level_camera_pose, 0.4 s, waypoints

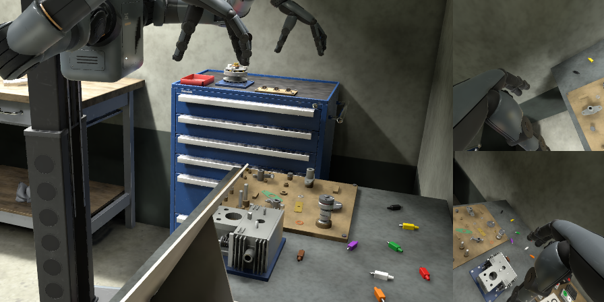R -24 122 915, -1 100 6, 99 0 11, 96, tips 17 -13 122, 29 106 123, 6 107 125, -18 107 121. L 211 160 1391, 0 100 0, -100 0 9, 96, tips 17 13 122, 29 -106 123, 6 -107 125, -18 -107 121. Base. Camera 522, 1 32 95, 100 -4 0
R494531479499600506599500511096t500500500i500500500m500500500r500500500 L553540598500600500400500509096t500500500i500500500m500500500r500500500 B500500500

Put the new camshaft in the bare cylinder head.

R522556490500600506589498546096
